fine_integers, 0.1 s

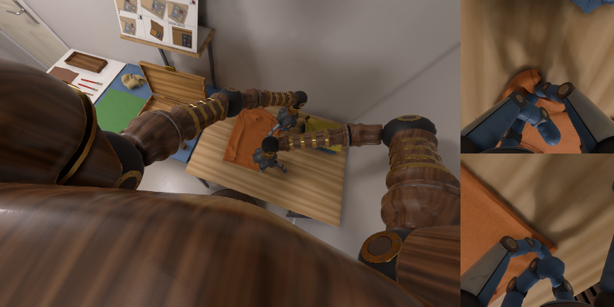R 414 -80 25, 0 -5 -100, -100 2 0, 0, tips 0 -5 175, 140 0 161, 0 11 179, 26 0 113. L 715 -144 19, 0 0 -100, -57 -82 0, 0, tips 0 8 178, -26 0 114, 0 -11 178, -140 0 160. Base. Head 18 69. Camera 90 16 933, 34 12 -93, 31 -95 0
41420,-8017,2466,21718,-22182,618,0,0,-465,17506,14020,2,16082,25,1115,17863,2579,1,11332,71466,-14388,1871,-29927,9442,-50,13,0,826,17771,-2620,0,11389,-46,-1147,17841,-14013,-1,16042,0,0,0,3194,11974

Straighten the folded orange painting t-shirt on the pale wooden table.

41509,-8120,2399,21638,-22097,653,52,0,-356,17488,13988,2,16091,25,567,17552,2580,1,11406,71127,-14686,1931,-30118,9213,5,0,0,339,17503,-2625,0,11362,-45,-566,17597,-14028,-1,16026,0,-11,2,3194,11974
